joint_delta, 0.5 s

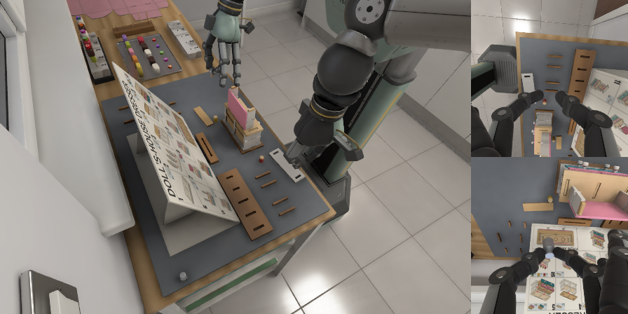R joints 120 31 -109 123 -70 0 81, 511 -100 1022, 34 6 -94, -17 98 0, 8, tips 0 -14 145, 23 85 142, 0 12 146, -23 79 145. L joints 128 50 -122 120 -77 19 -24, 459 269 1010, 0 0 -100, 100 1 0, 16, tips 0 17 145, 23 -102 129, 0 -16 147, -23 -103 129. Torso joints 718. Base. Camera 761 483 1471, -30 -50 -81, -89 46 5

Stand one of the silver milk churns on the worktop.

R512310513536523490724492t500506497i500500500m500491496r500500500 L501500500499500501499499t500500500i500500500m500500500r500500500 T499 B500500500
